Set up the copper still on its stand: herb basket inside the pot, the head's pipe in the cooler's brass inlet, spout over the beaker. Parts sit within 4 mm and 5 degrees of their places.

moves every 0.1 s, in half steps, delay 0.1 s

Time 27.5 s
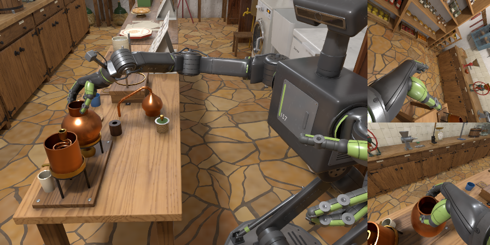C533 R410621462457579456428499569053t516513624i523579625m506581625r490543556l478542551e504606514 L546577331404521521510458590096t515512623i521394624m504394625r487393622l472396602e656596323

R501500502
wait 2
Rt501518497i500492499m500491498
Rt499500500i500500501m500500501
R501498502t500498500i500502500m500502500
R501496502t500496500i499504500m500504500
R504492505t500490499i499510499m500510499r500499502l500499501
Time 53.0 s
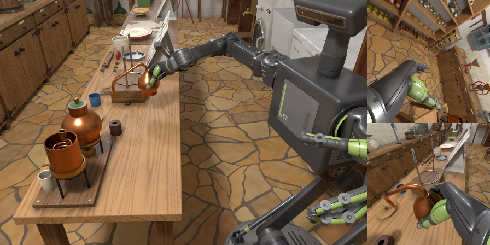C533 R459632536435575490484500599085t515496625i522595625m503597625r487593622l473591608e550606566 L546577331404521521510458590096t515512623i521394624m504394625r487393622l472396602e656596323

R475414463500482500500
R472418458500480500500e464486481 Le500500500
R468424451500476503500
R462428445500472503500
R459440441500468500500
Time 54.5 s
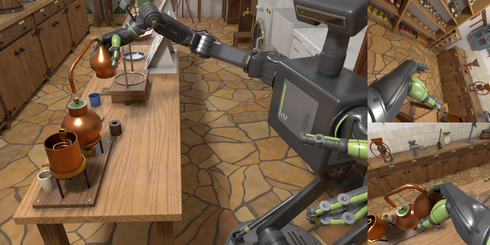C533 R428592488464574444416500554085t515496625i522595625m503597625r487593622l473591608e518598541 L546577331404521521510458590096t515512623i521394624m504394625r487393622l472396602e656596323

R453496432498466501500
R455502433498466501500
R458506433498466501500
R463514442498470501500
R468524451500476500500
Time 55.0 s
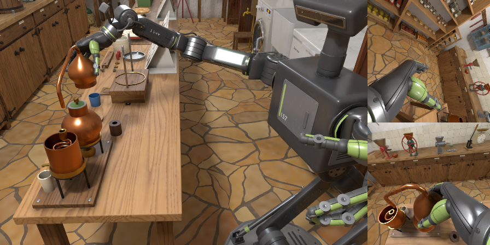C533 R415593467486574434402500521085t515496625i522595625m503597625r488593622l473591608e506595519 L546577331404521521510458590096t515512623i521394624m504394625r487393622l472396602e656596323

R477530467500484500500
R487530479498488501500
R495526491
R500518500
R503506503
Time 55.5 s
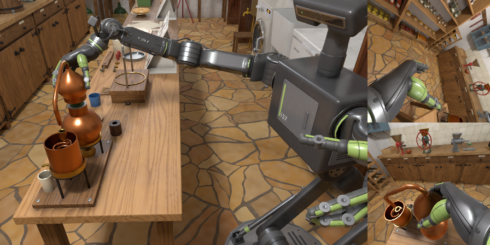C533 R410601460494574433400500509085t515496625i522595625m503597625r488593622l473591608e504598512 L546577331404521521510458590096t515512623i521394624m504394625r487393622l472396602e656596323

hold
hold
hold
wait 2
R505494503
R507494505t502546499i497473500
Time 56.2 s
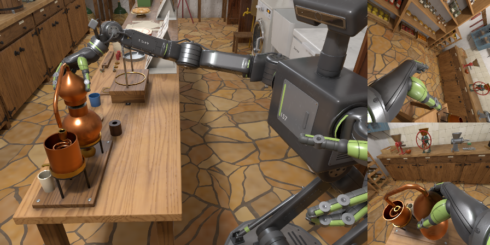C533 R410602460494574433400500509085t515496625i522595625m503597625r488593622l473591608e504598513 L546577331404521521510458590096t515512623i521394624m504394625r487393622l472396602e656596323

hold
hold
hold
R500502503
R500508506496500501500
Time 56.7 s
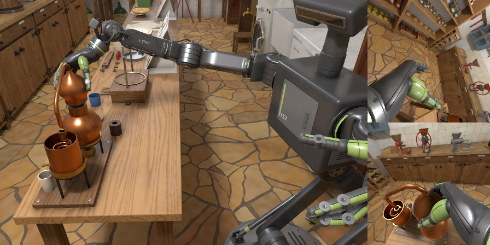C533 R410602460494574433400500509085t515496625i521596625m503598625r487593622l473591608e504598514 L546577331404521521510458590096t515512623i521394624m504394625r487393622l472396602e656596323

R501508504
R501504504
R503500500
hold
hold
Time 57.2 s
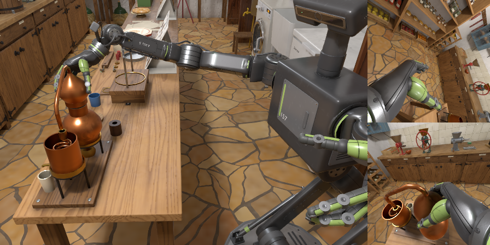C533 R410604460493572431400500509085t515496625i521596625m503598625r487593622l473591608e504600515 L546577331404521521510458590096t515512623i521394624m504394625r487393622l472396602e656596323

hold
R503496503
R503498503500500503500
R504502505
R503504503
R503506503
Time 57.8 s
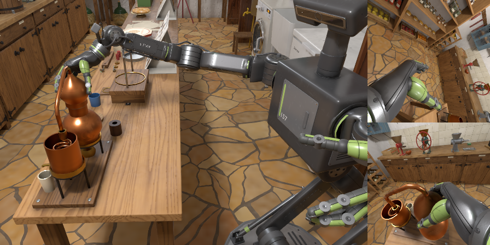C533 R410605461492572431400499510085t515496625i521596625m503598625r487593622l473591608e505601516 L546577331404521521510458590096t515512623i521394624m504394625r487393622l472396602e656596323

R503508503
R503510503
R503510500
R501510502
R501506502
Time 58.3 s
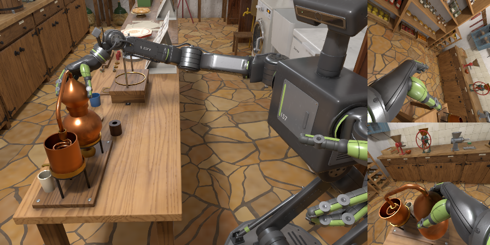C533 R410609461492572431400499510085t515496625i521596625m503598625r487593622l473591608e505603517 L546577331404521521510458590096t515512623i521394624m504394625r487393622l472396602e656596323

R504502502
hold
Rt502545499i497472500m503482500
hold
R501498502t501534501i498478500m502486500r501496500
R501496502t500511502i499493501m500495500r500499500
Rt499499500i500501500m500501500r500501500l500501500
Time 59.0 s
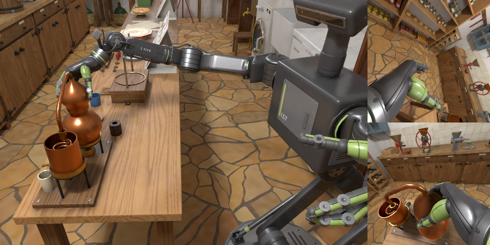C533 R410610461492572431400499510086t516496625i521596625m504598626r487593622l473591608e505604517 L546577331404521521510458590096t515512623i521394624m504394625r487393622l472396602e656596323

R503494500t499497500i500503500m500503500r500503500l500503499
R503494503t500497499i500505500m500505500r500505500l500505498
R504490507t500486494i500519493m500518494r501520494l500517490
R502484514t502479488i500519490m501519491r501522493l500520487
R503474524t497486492i500513493m501513494
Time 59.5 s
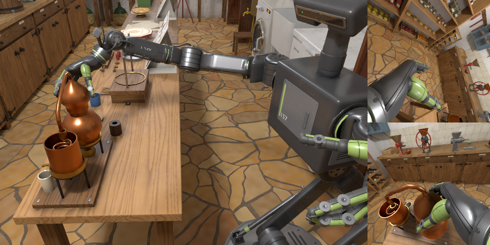C533 R410608462492572431400499509096t516480619i521614620m503615620r488613617l473606601e505603517 L546577331404521521510458590096t515512623i521394624m504394625r487393622l472396602e656596323

R505462536t500496497i500504497m501504498l499509493
R507448550t500502501l499506495
R507438560m500499500l499504497
R507436560
R508438557
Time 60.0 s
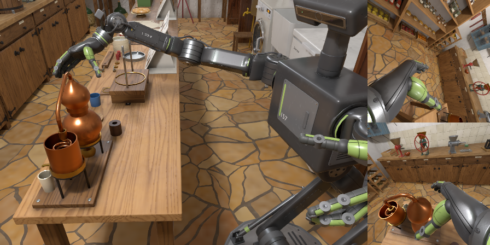C533 R412594475492572431400499510096t515476616i522618617m504618618r488619615l472615595e506595520 L546577331404521521510458590096t515512623i521394624m504394625r487393622l472396602e656596323

R507448550
R506458540
R505470527
R505480517
hold
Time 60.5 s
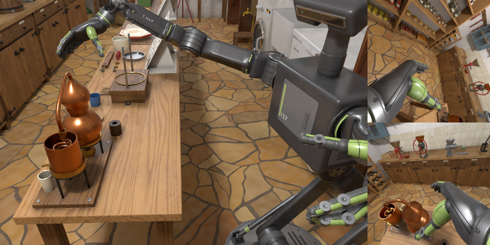C533 R413585484493572431400499509096t515476616i522618617m504618618r488619615l472615594e507588519 L546577331404521521510458590096t515512623i521394624m504394625r487393622l472396602e656596323

hold
hold
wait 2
R498498501
hold
hold
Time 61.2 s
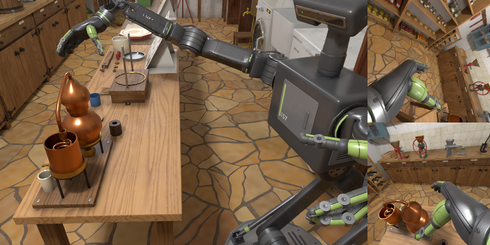C533 R413584485493572431400499509096t515476616i522618617m504618618r488619615l472615594e507587518 L546577331404521521510458590096t515512623i521394624m504394625r487393622l472396602e656596323

hold
hold
hold
hold
hold
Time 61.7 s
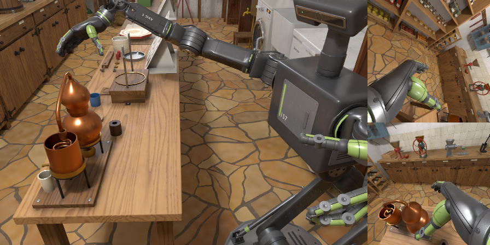C533 R413584485492572431400499509096t515476616i522618617m504618618r488619615l472615594e507587518 L546577331404521521510458590096t515512623i521394624m504394625r487393622l472396602e656596323

hold
hold
hold
hold
hold
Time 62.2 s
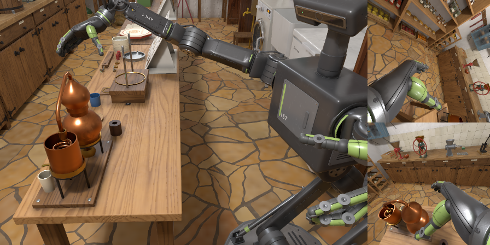C533 R413584485492572431400499509096t515476616i522618617m504618618r488619615l472615594e507587518 L546577331404521521510458590096t515512623i521394624m504394625r487393622l472396602e656596323

done
